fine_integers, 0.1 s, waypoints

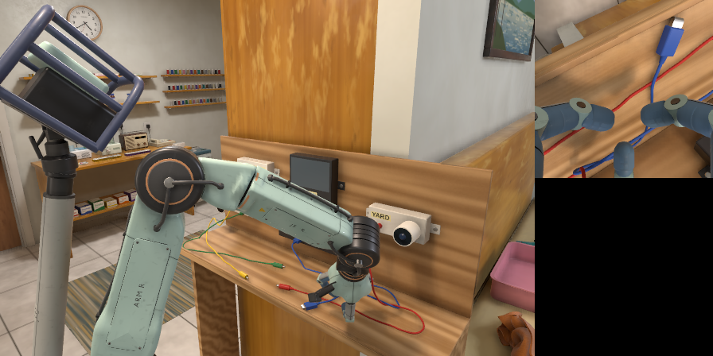R 446 -145 892, 41 33 -85, 65 54 53, 28, tips 0 -17 132, 20 12 133, -22 13 133. Base. Camera -190 -503 1393, 70 66 -27, 68 -74 -3
44581,-14491,89208,11940,25474,7239,2850,0,-1729,13239,2048,1209,13296,-2218,1292,13261,0,0,0

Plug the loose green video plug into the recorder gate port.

45699,-14823,88408,11762,25060,8011,1557,0,-429,12839,1448,809,12796,-1418,792,12762,30,12,0
